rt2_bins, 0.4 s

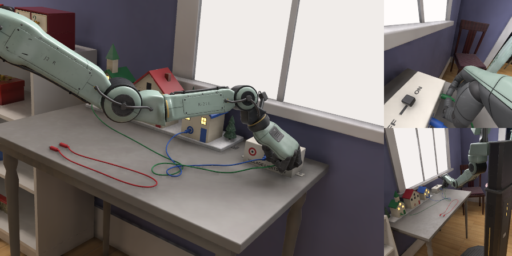R 860 -293 816, 37 21 -91, 30 -95 -10, 0, tips 22 43 128, 25 66 131, 8 54 76, -14 52 68. Base. Camera -140 -1082 1347, 59 73 -33, 79 -60 9

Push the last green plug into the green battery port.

0 132 130 128 127 128 127 255 128 128 128 128 128 128 128 128 127 128 128 128 128 128 128
